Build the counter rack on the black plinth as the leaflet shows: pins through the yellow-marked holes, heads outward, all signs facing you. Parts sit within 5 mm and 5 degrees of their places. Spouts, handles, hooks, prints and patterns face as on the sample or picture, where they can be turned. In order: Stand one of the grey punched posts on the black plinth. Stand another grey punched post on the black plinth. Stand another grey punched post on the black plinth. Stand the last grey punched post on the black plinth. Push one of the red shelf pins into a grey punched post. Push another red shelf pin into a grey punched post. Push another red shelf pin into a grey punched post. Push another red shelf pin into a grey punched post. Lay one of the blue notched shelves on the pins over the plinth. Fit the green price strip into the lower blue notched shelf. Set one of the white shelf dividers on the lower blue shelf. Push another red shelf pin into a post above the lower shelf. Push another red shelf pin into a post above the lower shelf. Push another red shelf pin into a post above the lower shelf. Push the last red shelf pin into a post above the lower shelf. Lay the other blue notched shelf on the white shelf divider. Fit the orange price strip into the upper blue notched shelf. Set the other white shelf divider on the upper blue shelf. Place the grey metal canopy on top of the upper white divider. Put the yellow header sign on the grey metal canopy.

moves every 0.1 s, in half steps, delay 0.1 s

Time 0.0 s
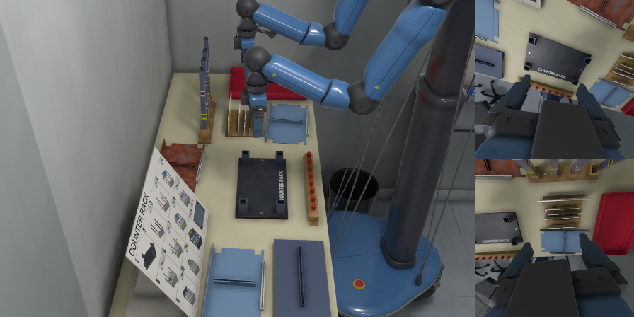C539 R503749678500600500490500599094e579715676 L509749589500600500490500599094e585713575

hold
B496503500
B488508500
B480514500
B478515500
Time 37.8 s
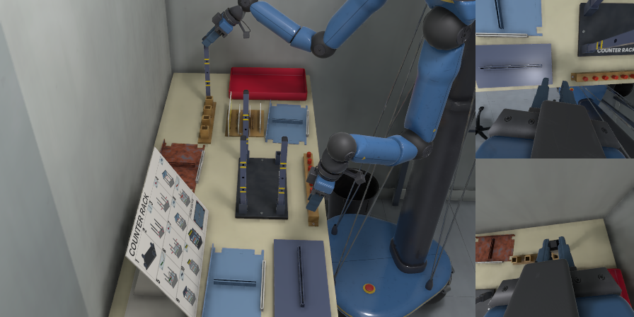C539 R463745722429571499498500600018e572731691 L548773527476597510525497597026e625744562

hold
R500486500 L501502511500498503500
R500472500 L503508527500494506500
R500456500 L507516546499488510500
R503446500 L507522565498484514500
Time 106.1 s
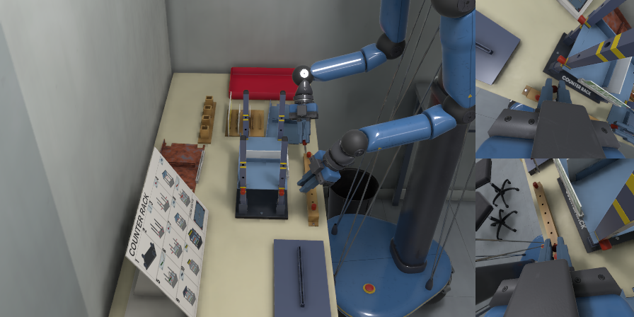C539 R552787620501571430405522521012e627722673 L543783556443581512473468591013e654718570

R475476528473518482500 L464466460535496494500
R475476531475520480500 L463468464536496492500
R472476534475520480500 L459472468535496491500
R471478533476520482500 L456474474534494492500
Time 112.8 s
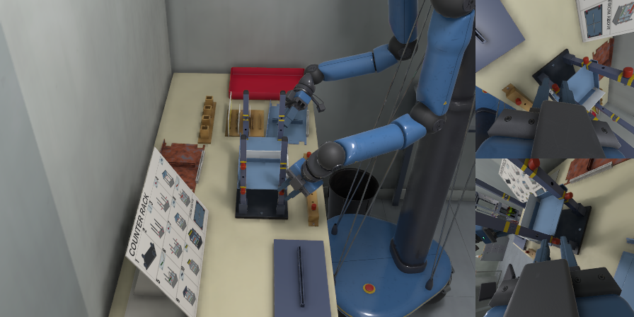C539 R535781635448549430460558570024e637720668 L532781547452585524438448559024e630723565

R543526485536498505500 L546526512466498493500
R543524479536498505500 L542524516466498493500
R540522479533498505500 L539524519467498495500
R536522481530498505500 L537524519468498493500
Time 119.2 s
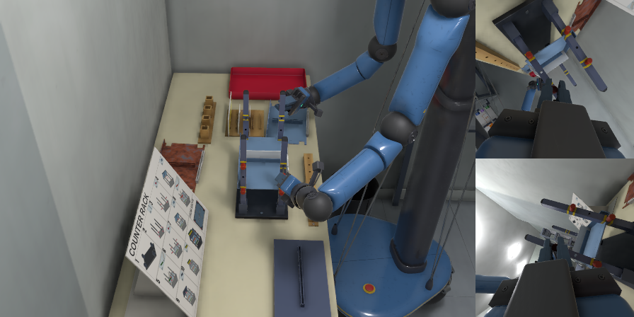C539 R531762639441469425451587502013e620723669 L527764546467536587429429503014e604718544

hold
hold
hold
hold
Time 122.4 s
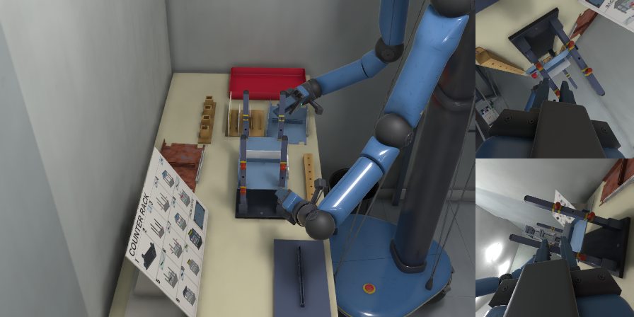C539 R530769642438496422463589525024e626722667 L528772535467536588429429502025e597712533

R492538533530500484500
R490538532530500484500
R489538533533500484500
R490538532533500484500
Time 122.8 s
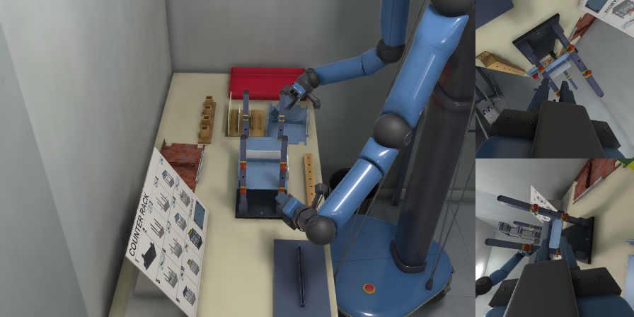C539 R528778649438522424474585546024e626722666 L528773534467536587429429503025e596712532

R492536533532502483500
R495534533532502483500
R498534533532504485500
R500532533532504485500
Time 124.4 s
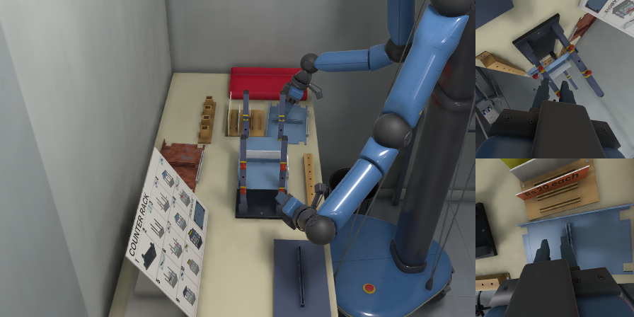C539 R539802684461592495509509599024e635721665 L528773534467536587429430503025e596712532

R520512520514502494500
R509510511508502497500
hold
R500502500
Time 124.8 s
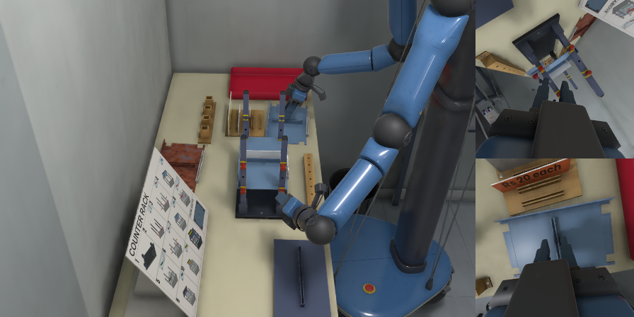C539 R543805688463593505511500599024e635721665 L528773534467536587429429503025e596712532

hold
hold
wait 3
R500506500
R501514501
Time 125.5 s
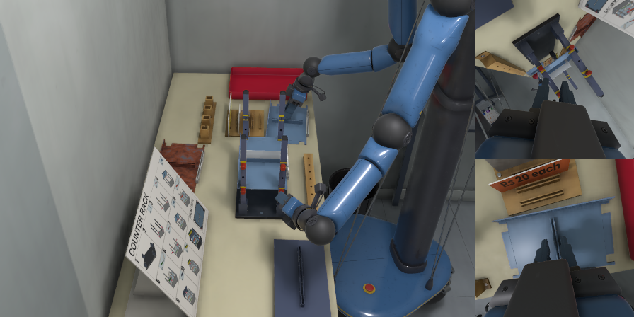C539 R542805688463593505511499599024e635721665 L528773534467536587429430503025e596712532

R501524501
R499528501
R500524500
R500518500500500500476
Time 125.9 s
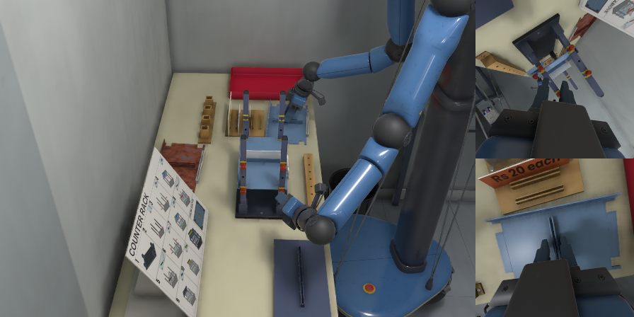C539 R542811688463593505511499599024e633721665 L528773534467536587429430503025e596712532

R500512500
R500506500
hold
hold
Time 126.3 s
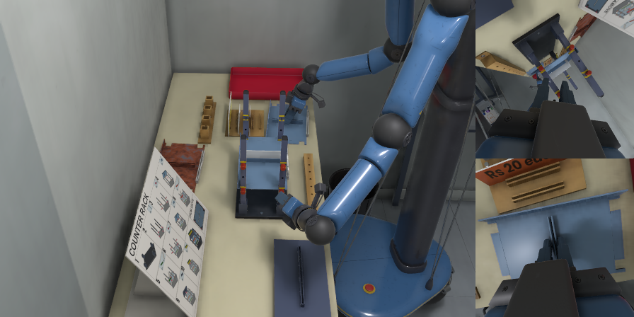C539 R542813688463593505511499599010e632721666 L528773534467536587429430503025e596712532

hold
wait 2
R500486500
R500468497
R491444489499500499500
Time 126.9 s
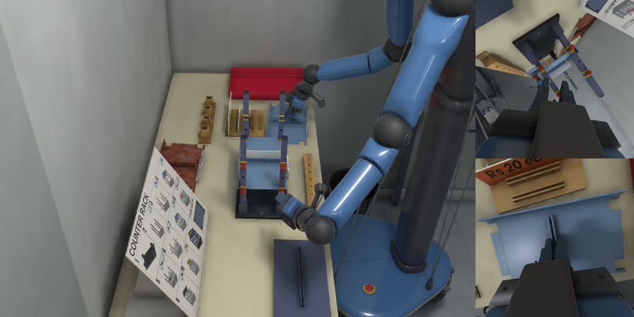C539 R543812688463593505511500599010e633721666 L528773534467536587429430503025e596712532

R483420480497500497500
R479404473496498499500
R480398471492498500500
R480396474492498500500
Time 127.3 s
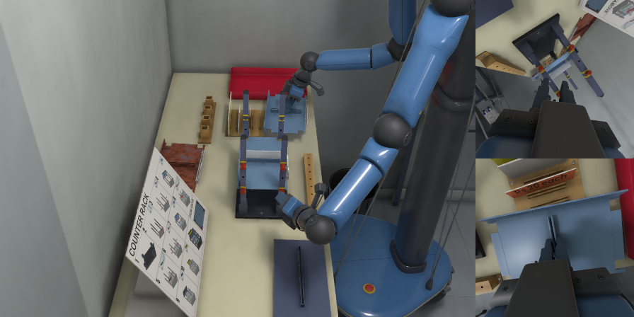C539 R539796684465594503511501599010e636721666 L528773534467536587429430503025e596712532

R482394476492498500500
R480392477489498501500
R480392477489498501500
R481394473490498499500
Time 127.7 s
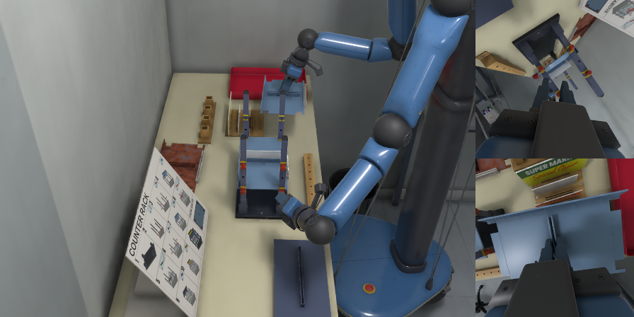C539 R536773679465594495510508599010e635721667 L528773534467536587429430503025e596712532

R480394466492498500500
R478398459492498500500
R477404450493496502500
R477412436
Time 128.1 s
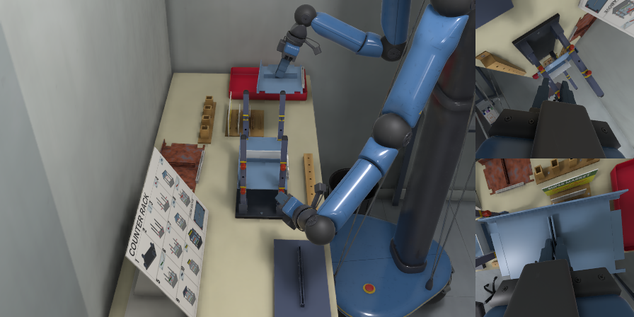C539 R531747670465593488508515598010e624722670 L528773534467536587429430503025e596712532

R477422423497498500500
R478438413499498501500
R478454405503498503500
R480468399506498503500
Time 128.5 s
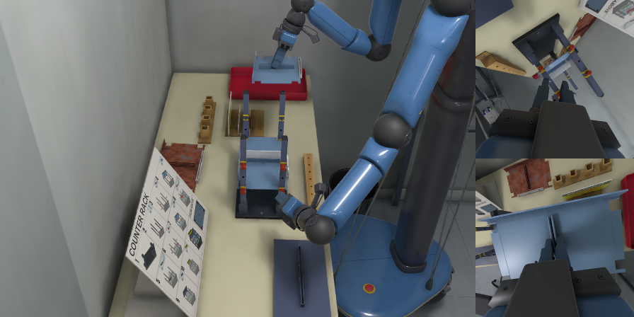C539 R526733655465593487507516598010e614723670 L528773534467536587429430503025e596712532

R481480395507498501500
R481488395509498502500
R481494395509498502500
R483498393507498501500
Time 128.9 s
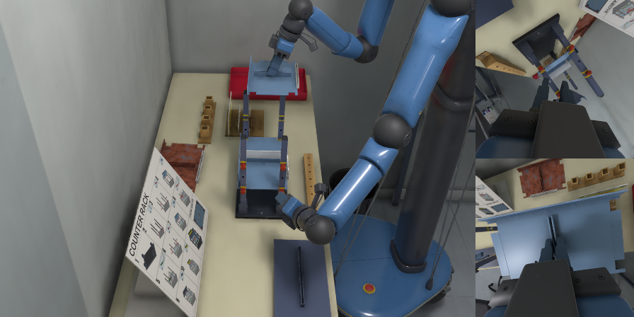C539 R522729633464593493506509599010e602721664 L528773534467536587429430503025e596712532

R483500396507498501500
R481502398507498501500
R483506399506498500500
R487508413504498501500
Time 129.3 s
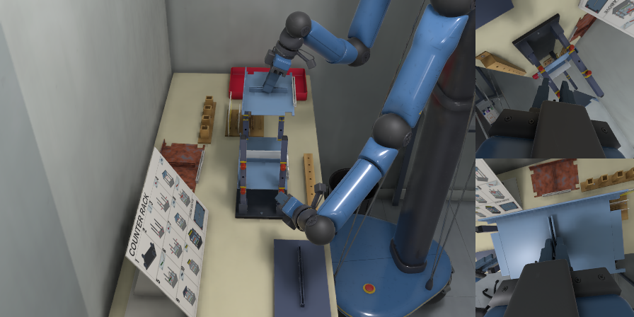C539 R517730609463593499505503600010e592718652 L528773534467536587429430503025e596712532

R488508433503498500500
R492508458
R496508480500500500500
R498504496 L501498501
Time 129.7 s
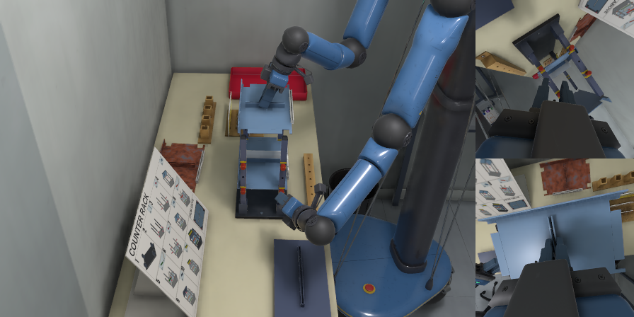C539 R515732593464593502504500600010e587713642 L528773533467536587429430503025e596712532

hold
hold
hold
hold
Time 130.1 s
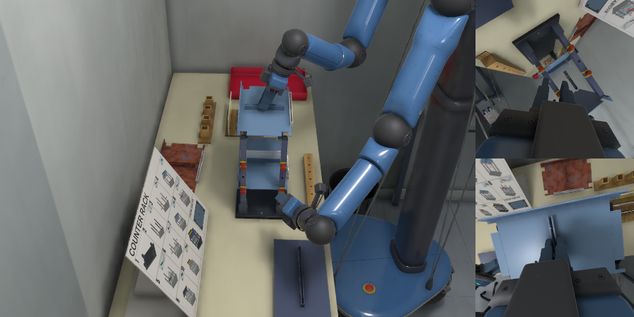C539 R514733593464593502504500600010e587713642 L528773534467536587429430503025e596712532

hold
hold
R501506501
R501514501501500501500
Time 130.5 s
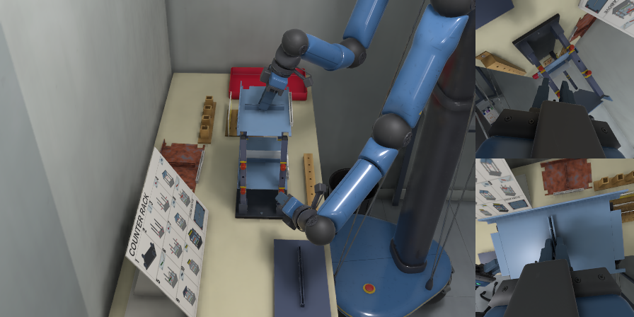C539 R514733593464593502504500600010e587713642 L528773534467536587429430503025e596712532

R500518500
R501522499
R503532500
R501546501
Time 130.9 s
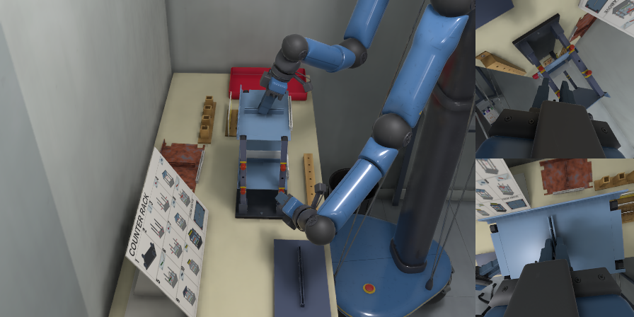C539 R514737593463593502504499600010e588714643 L528773534467536587429430503025e596712532

R501560501
R501570501
R503562500
R501546499
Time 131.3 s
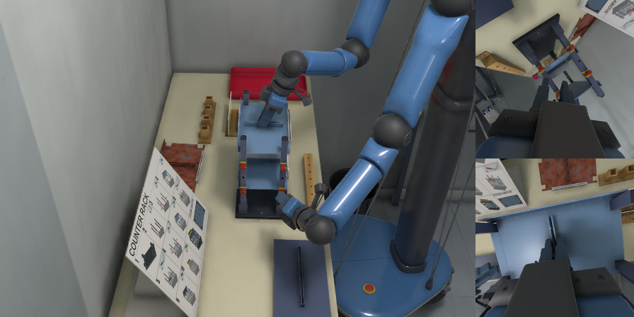C539 R514751593463593503504499600010e591716646 L528773534467536587429430503025e596712532

R501530499
R501518501
R501506501
R501500501
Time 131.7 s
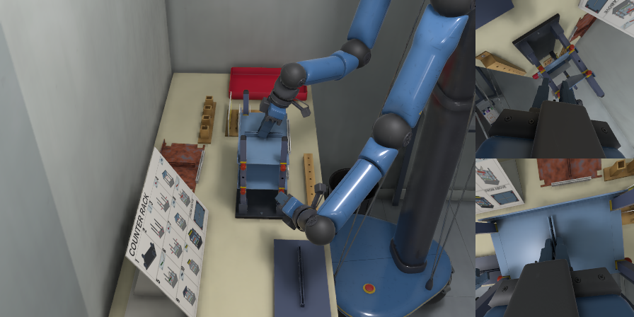C539 R514759593463593502504499600010e592717647 L528773534467536587429430503025e596712532

hold
hold
hold
hold
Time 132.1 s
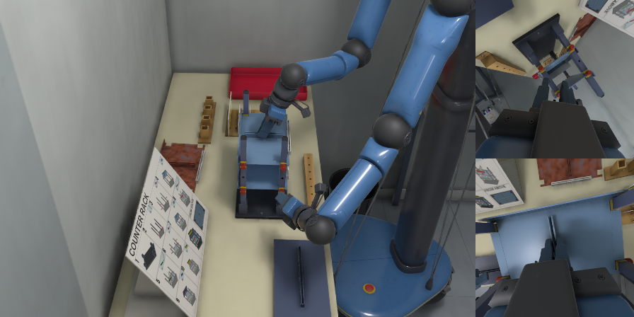C539 R514759593463593502504499600010e592717647 L528773534467536587429430503025e596712532

R500500500500500500511
hold
hold
hold
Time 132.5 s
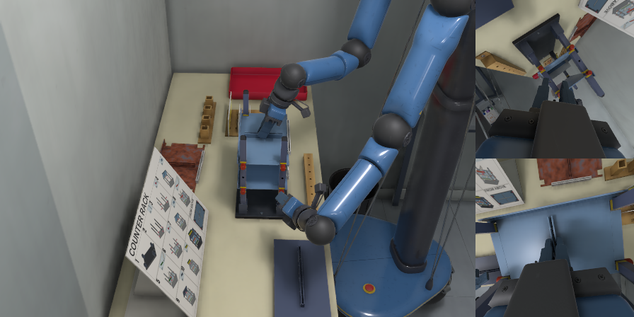C539 R514759593463593502504499600011e592717647 L528773534467536587429430503025e596712532

hold
hold
R501492501
R501480501
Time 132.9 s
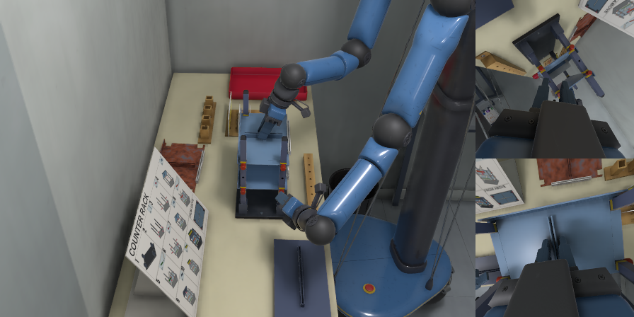C539 R514760593463593502504499600021e592717647 L528773534467536587429430503025e596712532

R500474503500500500495
R500474506500504497500
R500478521497510495500
R499482540494516492500
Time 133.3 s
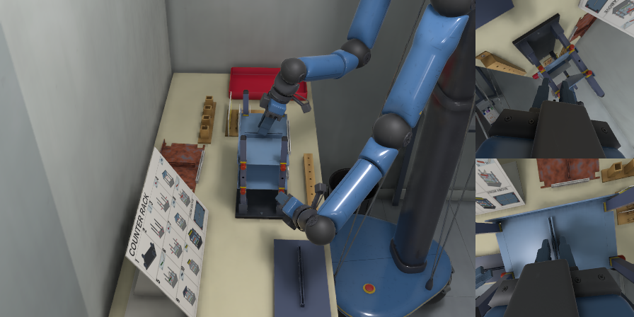C539 R514754594464593502506500600016e591716647 L528773534467536587429429503025e596712532

R498488557492522491500
R497488570491528486500
R500490575489532485500
R504494573489532485500
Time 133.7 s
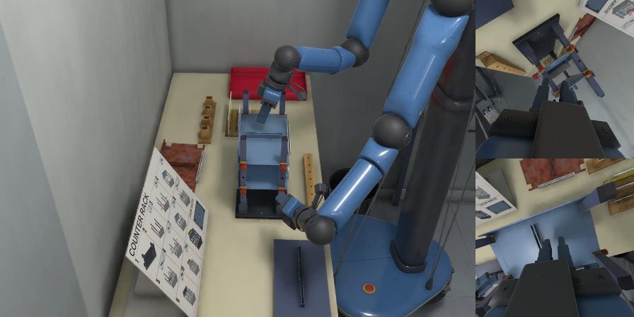C539 R514751607473596502525505597016e591718653 L528773534467536587429430503025e596712532

R508502572488532487500
R510508570489532488500
R507514568489532488500
R502520566489534488500
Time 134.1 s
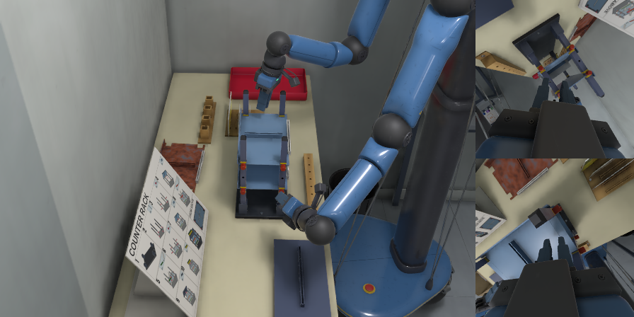C539 R515752621482598499546510588016e593719658 L528773534467536587429430503025e596712532

R498524565489534488500
R492528563488532489500
R486534560488532489500
R485538559489534488500
